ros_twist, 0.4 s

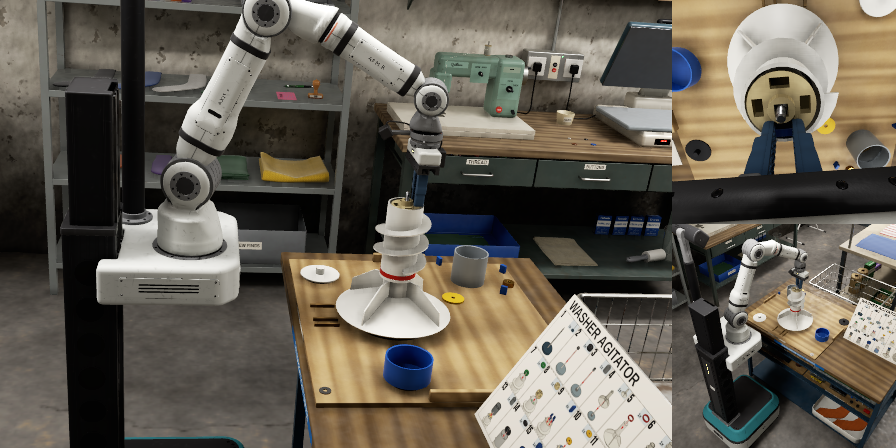R 542 -102 309, 0 0 -100, 0 100 0, 15. Base. Camera 88 -1752 917, 16 91 -37, 99 -13 9

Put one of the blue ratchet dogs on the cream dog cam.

twist: {linear: {x: -0.001, y: -0.001, z: 0.002}, angular: {x: 0.00, y: 0.00, z: 0.00}}
gripper: {position: 0.031}
cmd_vel: {linear: {x: 0.000, y: 0.000}, angular: {z: 0.000}}
